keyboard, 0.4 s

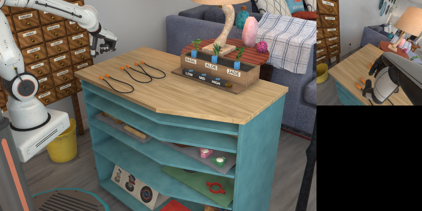R -332 596 1643, -22 96 15, 54 -1 84, 7, tips 25 46 153, 25 86 154, 9 62 104, -14 57 93, -30 56 83. Camera 738, -2 48 88, 100 5 0

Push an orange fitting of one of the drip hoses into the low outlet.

> d6 f26 s3 i1 e1 j2 z5 thumb -1 -3 2 index 0 3 2 middle 0 -1 1 ring 0 0 1 little -1 0 2
